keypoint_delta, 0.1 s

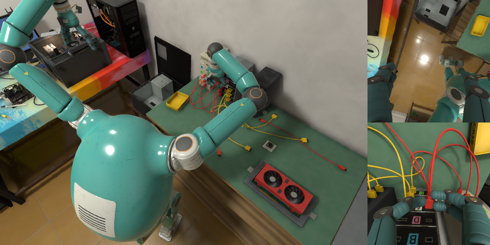R 142 781 860, 10 99 11, -77 1 63, 9, tips 0 -13 129, 12 11 130, -12 14 131. L -483 501 852, 0 100 0, 91 0 -41, 126, tips 0 75 145, 12 -74 147, -12 -74 147. Base. Camera 1722, -3 79 62, 100 4 0

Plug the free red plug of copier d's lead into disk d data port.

R515505515494499509507499497t500510495i500493496m500490495 L500501501500500499500500499 B500500500
